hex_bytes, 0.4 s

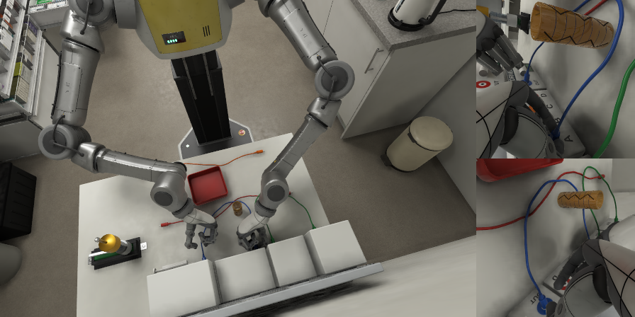R -159 848 112, -11 63 -77, 88 42 22, 9, tips 17 33 122, 18 69 123, 7 47 80, -11 44 71. L 17 889 111, 25 72 -64, 96 -14 23, 2, tips 18 -37 121, 19 -63 123, 7 -48 67, -11 -47 60. Base. Camera 1811, -4 90 44, 100 5 0

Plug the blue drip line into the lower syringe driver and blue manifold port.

8127B97AB84F803861EAB8008008008008008008008008008008008008538216807AB7FA7B1EC87F082B8007F27C87F4800800800800800800800800800
